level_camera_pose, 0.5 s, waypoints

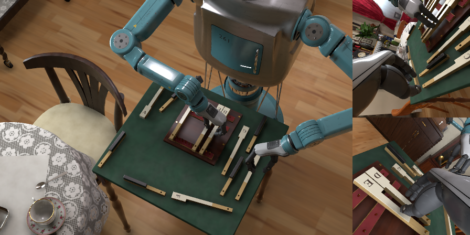R 71 1551 817, -4 100 -4, 87 1 -50, 23, tips 14 23 125, 20 61 126, 4 61 126. L 211 1491 635, -19 91 -36, 97 13 -19, 21, tips 15 -29 124, 21 -65 125, 4 -65 125. Base. Camera 2406, -4 87 49, 100 4 0
R518888454496600496587501450023t500500500i500500500m500500500 L553873409481591464597513481021t500500500i500500500m500500500 B500500500

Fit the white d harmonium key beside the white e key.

R517883455496600496587501450021t502506499i501505499m500504499 L551878412481591465594507467022t500501500
